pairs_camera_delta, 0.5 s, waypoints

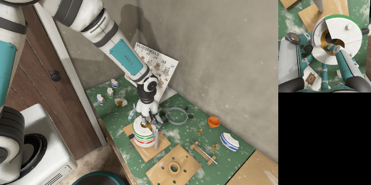R 44 138 672, 6 73 68, -74 -43 52, 117, tips 0 -66 147, 17 -7 149, 54 75 145, -24 33 147, -40 -13 146. Base. Camera 645, -6 -75 -66

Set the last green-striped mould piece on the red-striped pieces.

position x=+0 y=+0 z=+0 grip=-5 thumb thumb_x=+0 thumb_y=+1 thumb_z=+0 index index_x=+5 index_y=+0 index_z=-2 middle middle_x=-5 middle_y=-8 middle_z=+1 ring ring_x=-1 ring_y=+1 ring_z=+0 little little_x=-2 little_y=-1 little_z=+0 | base forward=+0 left=+0 turn_left=+0.0
